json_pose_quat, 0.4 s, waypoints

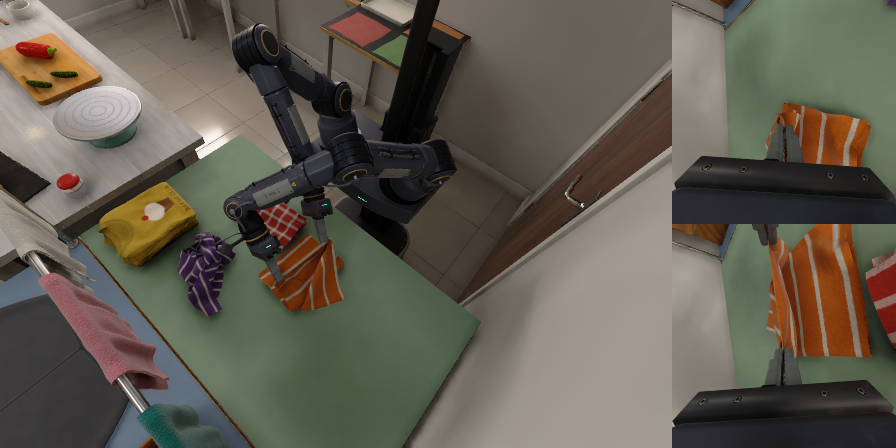R 410 78 891, 38 64 -66, -9 -69 -72, 2. L 586 69 891, 17 71 -68, -5 -69 -73, 2. Base. Camera 773 366 1747, -43 -29 -86, -65 75 7
{"right": {"position": [0.410, 0.078, 0.891], "rotation": [0.377, -0.904, 0.116, -0.163], "gripper": 0.002}, "left": {"position": [0.586, 0.069, 0.891], "rotation": [0.393, -0.916, 0.055, -0.067], "gripper": 0.002}, "base": [0.000, 0.000, 0.000]}

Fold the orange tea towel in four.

{"right": {"position": [0.403, 0.038, 0.852], "rotation": [0.387, -0.901, 0.118, -0.158]}, "left": {"position": [0.585, 0.028, 0.853], "rotation": [0.404, -0.910, 0.058, -0.067]}}
